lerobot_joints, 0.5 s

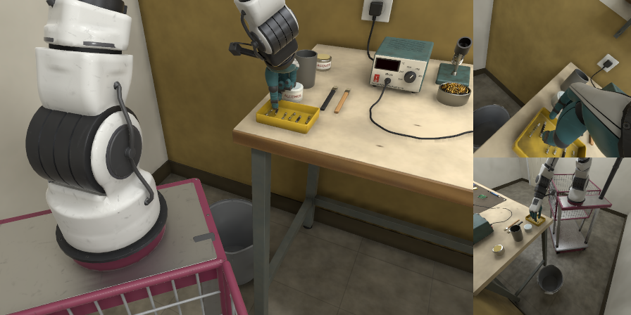R joints 37 22 -30 135 108 29 -129, 544 -496 901, 1 -1 -100, 82 -57 1, 14, tips 15 26 125, 16 67 125, 6 44 74, -10 40 66. Camera -194 -189 1320, 78 -21 -60, -29 -96 -4
{"j1.pos": 37.3, "j2.pos": 21.7, "j3.pos": -30.2, "j4.pos": 134.5, "j5.pos": 108.4, "j6.pos": 28.6, "j7.pos": -129.2, "grip.pos": 15, "thumb_x.pos": 14.9, "thumb_y.pos": 26.2, "thumb_z.pos": 124.6, "index_x.pos": 15.5, "index_y.pos": 67.1, "index_z.pos": 125.4, "middle_x.pos": 5.9, "middle_y.pos": 43.6, "middle_z.pos": 74.3, "ring_x.pos": -10.0, "ring_y.pos": 40.2, "ring_z.pos": 65.7}

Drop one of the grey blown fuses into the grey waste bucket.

{"j1.pos": 36.8, "j2.pos": 24.5, "j3.pos": -30.7, "j4.pos": 135.0, "j5.pos": 113.5, "j6.pos": 30.8, "j7.pos": -133.8, "grip.pos": 14, "thumb_x.pos": 14.9, "thumb_y.pos": 26.8, "thumb_z.pos": 124.2, "index_x.pos": 15.2, "index_y.pos": 66.6, "index_z.pos": 125.3, "middle_x.pos": 5.8, "middle_y.pos": 43.5, "middle_z.pos": 74.2, "ring_x.pos": -10.1, "ring_y.pos": 40.2, "ring_z.pos": 65.8}
